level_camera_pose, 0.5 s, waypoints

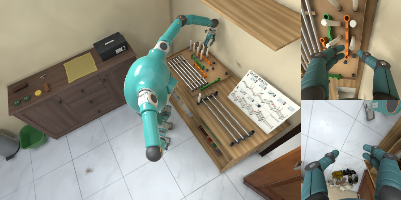R -99 1479 430, 0 100 2, 53 -2 85, 59, tips 0 -39 145, 12 37 146, -12 37 146. L 395 1223 1357, -8 100 -3, 89 9 45, 30, tips 0 24 145, 12 -23 146, -12 -23 146. Base. Camera 2115, -12 84 53, 99 14 0
R475870357500600502553498585059t500500500i500500500m500500500 L599806589492600497589509545030t500500500i500500500m500500500 B500500500

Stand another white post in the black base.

R475870357500600502552498585060 L599807590493600497589508545029t500498500i500502500m500502500
